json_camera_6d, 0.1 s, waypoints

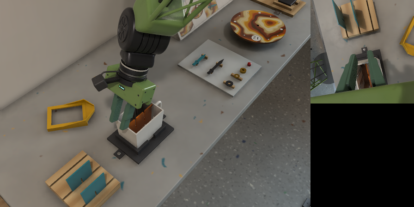R -90 52 772, -27 83 49, -75 -50 43, 24. Camera 743, 0 -65 -76
{"arm": {"position": [-0.090, 0.052, 0.772], "rotation": [-0.599, 0.254, -0.760, -0.753, -0.502, 0.426], "gripper": 0.024}}

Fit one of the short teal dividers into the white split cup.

{"arm": {"position": [-0.137, 0.094, 0.738], "rotation": [-0.610, 0.285, -0.740, -0.753, -0.501, 0.428], "gripper": 0.024}}
